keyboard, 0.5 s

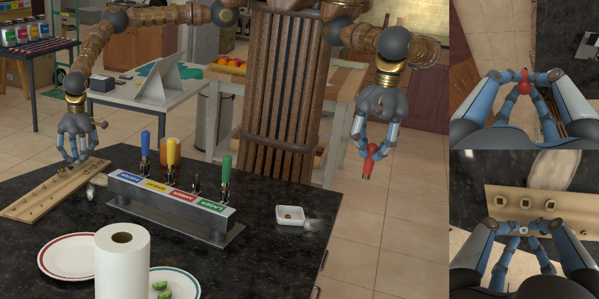R -478 816 1715, 0 100 0, -85 0 -53, 32, tips 0 -26 178, 26 0 179, 0 26 179, -26 0 179. L 424 500 1213, 0 100 0, -92 0 -39, 23, tips 0 22 178, 21 1 179, 0 -20 178, -21 0 178. Base. Camera 860, 3 40 92, 100 -8 0

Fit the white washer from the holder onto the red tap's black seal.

R> f13 L> x15
